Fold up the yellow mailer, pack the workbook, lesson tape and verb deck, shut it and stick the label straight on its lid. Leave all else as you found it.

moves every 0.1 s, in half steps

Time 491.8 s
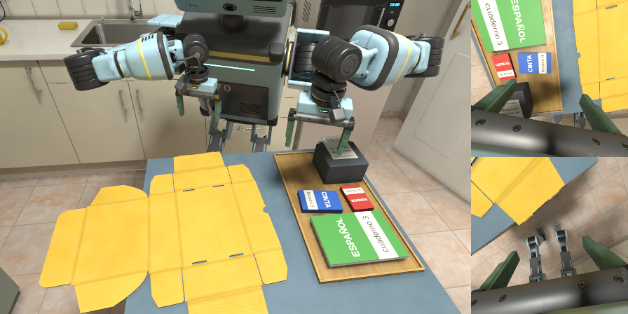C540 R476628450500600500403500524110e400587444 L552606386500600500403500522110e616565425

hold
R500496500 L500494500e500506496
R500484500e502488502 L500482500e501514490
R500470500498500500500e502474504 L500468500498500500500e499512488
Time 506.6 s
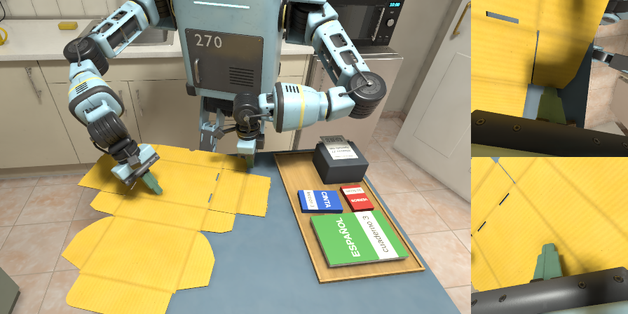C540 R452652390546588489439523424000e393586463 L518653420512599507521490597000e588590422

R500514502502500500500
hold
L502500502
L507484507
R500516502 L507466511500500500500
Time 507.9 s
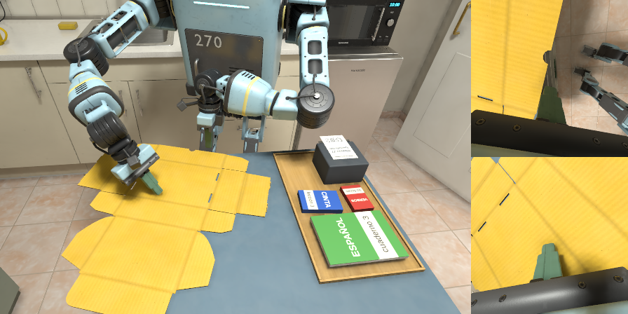C540 R452652390546588490439523424000e393586463 L483652440498599487518513597000e556599421

L491536487500500502500
L496518476
hold
L499502486
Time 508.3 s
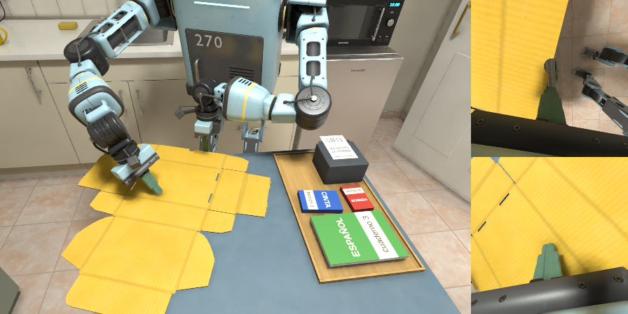C540 R452652390546588489439523424000e393586463 L481656438497599487519513597000e556601422

hold
hold
L499490490
L499478488
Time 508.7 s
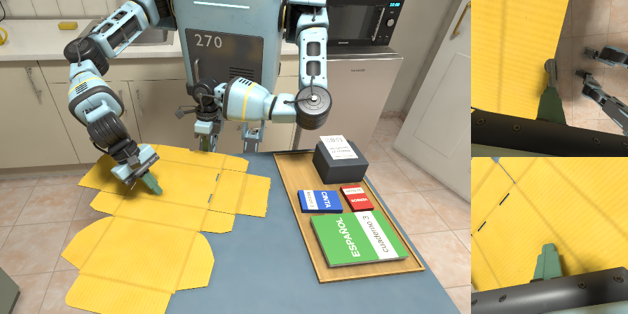C540 R452652390546588489439523424000e393586463 L482656438498599487519513597000e556600422

L497466484
L496458476
L493452463500500500500
L488450449502500500500
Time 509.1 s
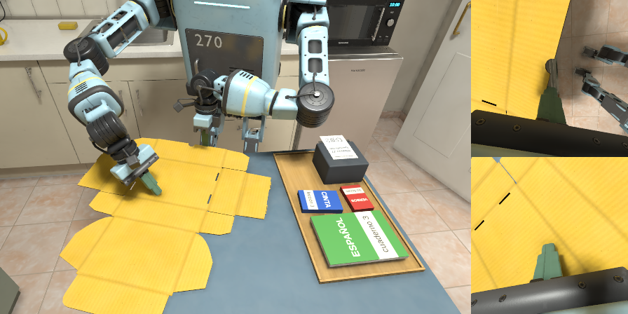C540 R451652389546588488438522424000e393586463 L481648436498599489519511597000e556596420

R503520510 L485454433510498499500
L484462422518498497500
L483492412514498497500
L485522412508500499500
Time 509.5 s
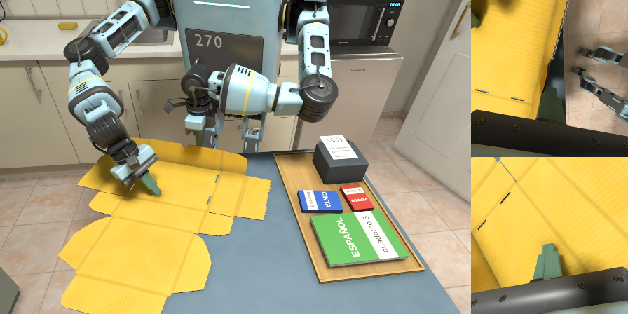C540 R451652389546588488438522424000e393586463 L478640421500600499519501598000e555590417

L488540427
L494544447
L501516486
L510482519
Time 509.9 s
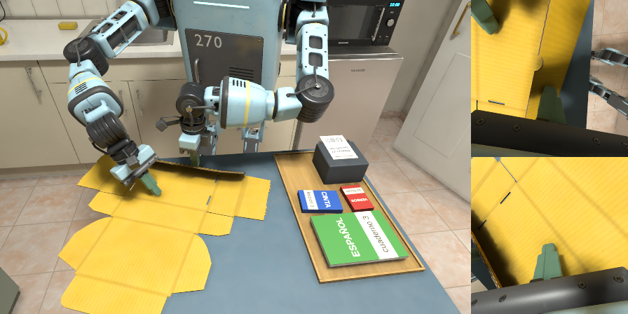C540 R451652389546588488438522424000e393586463 L476645411499600501519500598000e553591417

L530474553e530494496
L554478575500498500515e550498500
L589490563
L615500540500500498531
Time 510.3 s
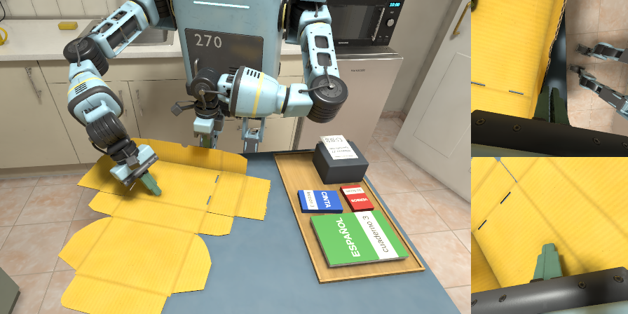C540 R451652389546588488439522424000e393586463 L487640424499600500518500598012e565591417

L623506522
L611506513500500498529
L573508494
L530508474502500500534
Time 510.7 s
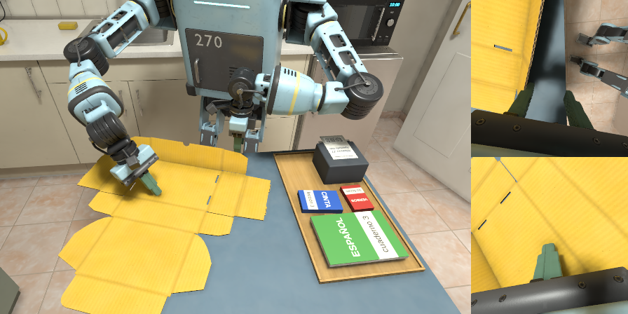C540 R451652389546588489438522424000e393586463 L509642426500600499518501598055e586590422

L497506460
L476504454500500498519
L449502460
L428502470500502500496
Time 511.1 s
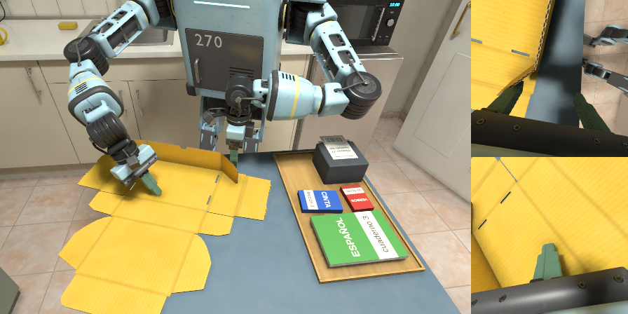C540 R451652389546588489438522424000e393586463 L505643418500600500518500598087e581589420

L420502491
L425502510500500500476
L439500515
L457500513500500502465
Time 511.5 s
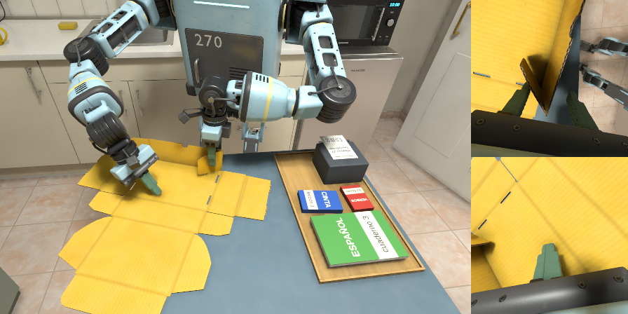C540 R451652389546588489439522424000e393586463 L489643418501600500518500598059e566591418

L471500506
L480500500500500500464
L486500495500500500500
L491498491500500500512
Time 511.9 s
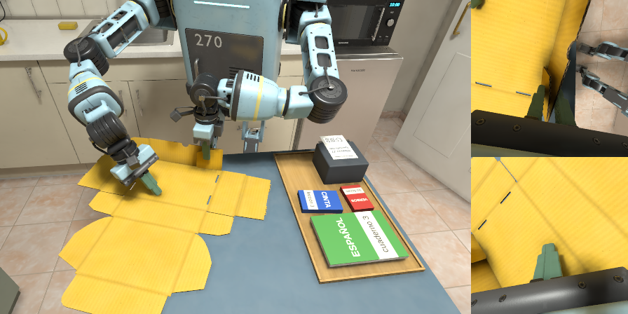C540 R451652389546588489439522424000e393586463 L484642418500600499518501598015e561591418

L499474492502502500500e499480490
L507444485502500500500
L523428468502494500500
L538432455502484500490
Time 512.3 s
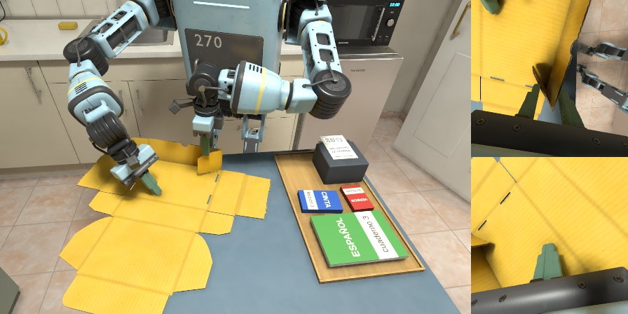C540 R451652389546588489439523424000e393586463 L486632415500600500517500599033e563585415

L552460452502466502500
L564484455502450502482
L572500460502440502500
L572504458502436502494
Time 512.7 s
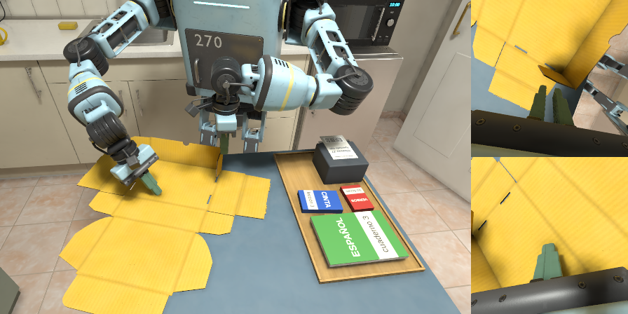C540 R451652389546588489439523424000e393586463 L499626405498600501482499598013e576583416

L570510460504436502500
L569514462504436502495
L567522463502436500500e556502523
L565532467500438498500e548502522
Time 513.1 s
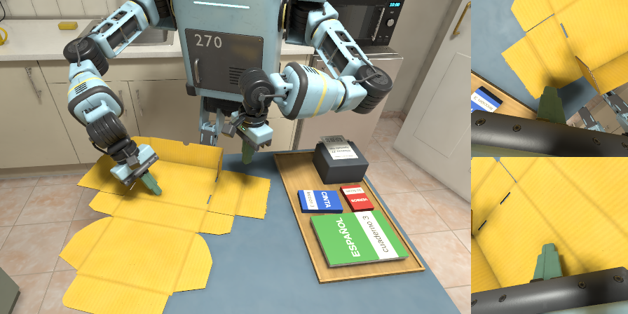C540 R451652389546588489439523424000e393586463 L514629396496600501438496578000e589584420

L563542471500438496500
L560550473500436496500
L558552475500436496500
L554554476500440496500
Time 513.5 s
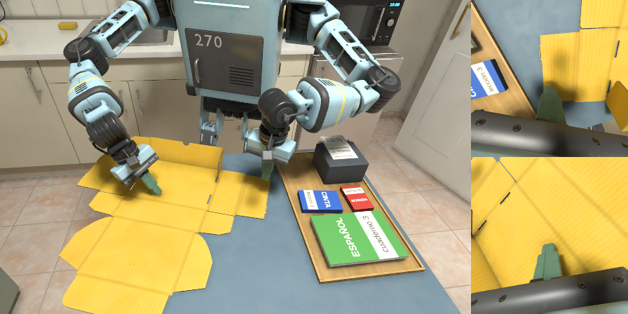C540 R451652389546588489439523424000e393586463 L528639390498600500409498540000e597587426

L542558481500456496500
L523560490500476498500
L508552495500490498500
L502538498
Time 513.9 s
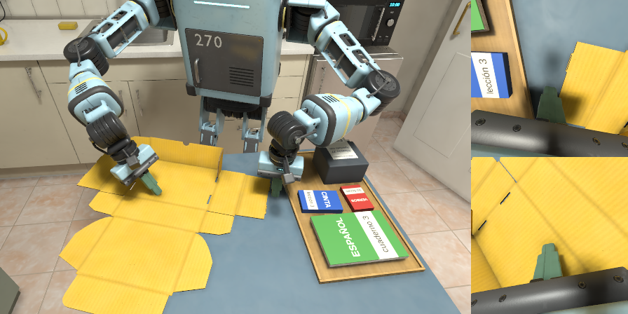C540 R451652389546588489439523424000e393586463 L534652388500600500402500519000e599592429

L500520500500500500500
hold
hold
L488506503
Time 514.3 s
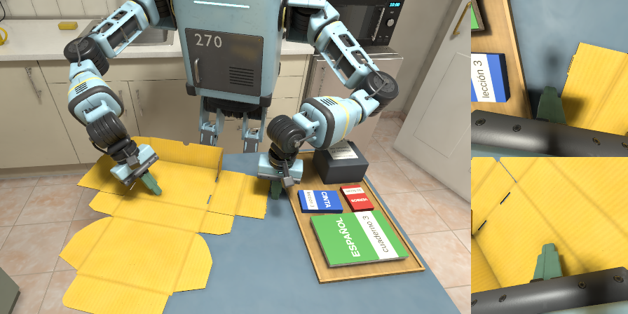C540 R451652389546588489439522424000e393586463 L534653388500600500402500518000e599592429

L478504504
L478504504
hold
hold
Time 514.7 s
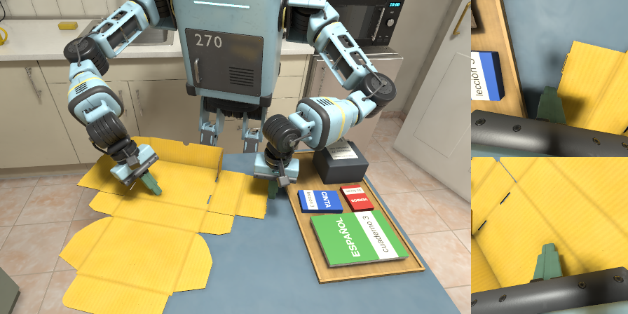C540 R451652389546588489439522424000e393586463 L532653388501600500402501518000e597593428

hold
L492498497502502502500
L489492493502504504500
L489480491501502508500
L485468493503502518500e516484501
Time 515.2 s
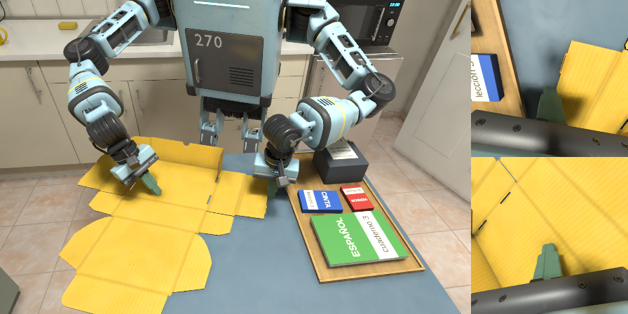C540 R451652389546588489438522424000e393586463 L531651387498600501402498519000e597593428

L474456498505500539500
L460448503508500553500
L445450508508502545500
L433458505504502526500
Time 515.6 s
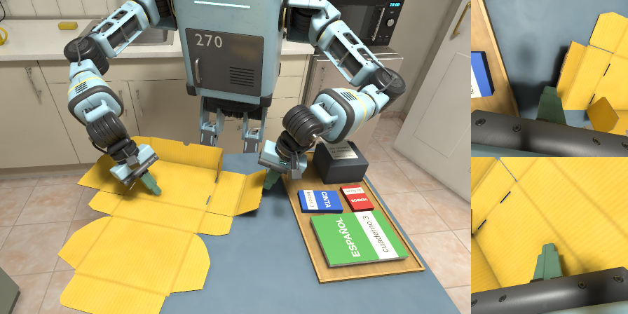C540 R451652389545588489438522425000e393586463 L526641388470595506407469518000e603590431

L436464477496500500500
L451474442488500479500
L463494413483498468500
L472516401483498464500
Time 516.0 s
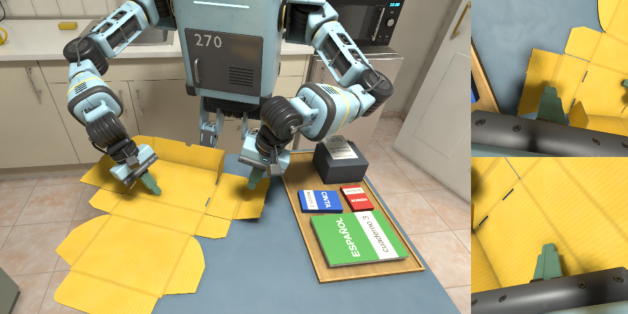C540 R451652389546588489438523424000e393586463 L515636378480598500404481520000e589588422

L471548413488498469500
L470574431494498475500
L479578460495500486500
L491562485e472514502
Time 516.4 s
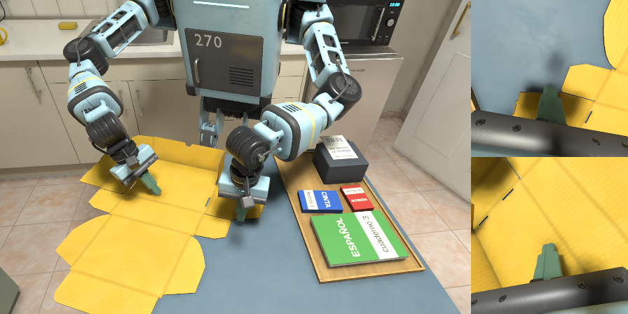C540 R451652389546588489438523424000e393586463 L509648363498600494402500520000e568589417

L490538499
L480514502
L482508503
L488508503
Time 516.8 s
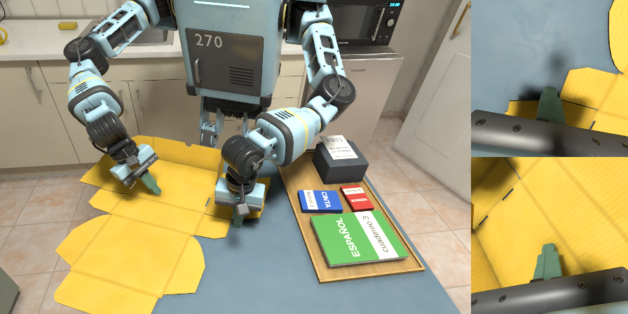C540 R451652389545588489438522424000e393586463 L508653363499600493402500519000e566590417

hold
hold
L488504495502504502500
L487502489502506502500
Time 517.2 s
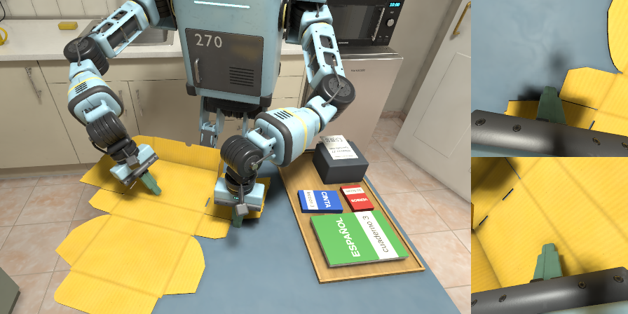C540 R451652389545588489438522424000e393586463 L507653363499600494402500521000e565590417

L487500485500506502500
L491494483500508502500
L495486486502506506500
L495478492501504510500
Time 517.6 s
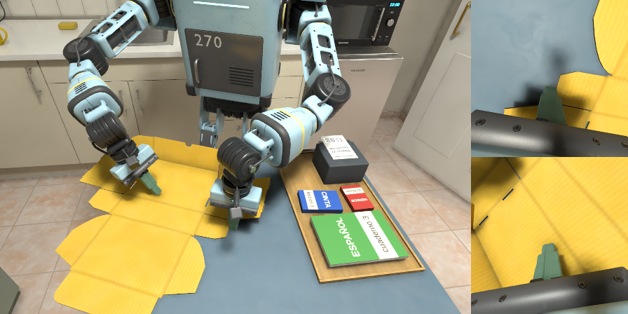C540 R451652389546588489438523424000e393586463 L505651360496600494403498525000e562589416

L490468497504504520500
L482460503509502535500
L467458507512502545500
L453458510512504547500
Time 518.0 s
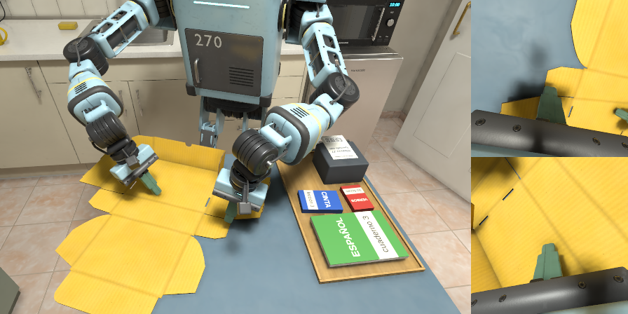C540 R451652389546588489438522424000e393586463 L500643361473596500407474527000e568589417

L445474514506502525500
L443494513498500494500
L439508515493498467500
L439514515490496453500
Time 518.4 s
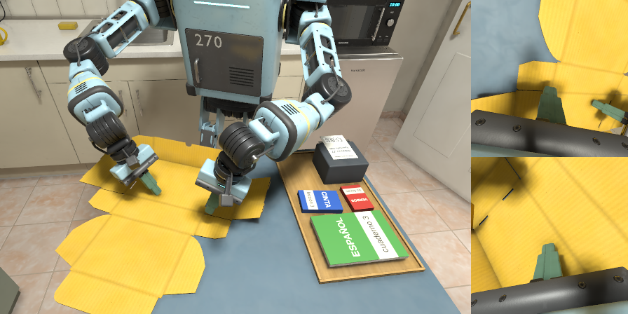C540 R451652389546588489438522424000e393586463 L488640364473596501407473527000e559588416

L439530515489496459500
L443546513492498471500
L461552511495500482500
L477542506497500490500
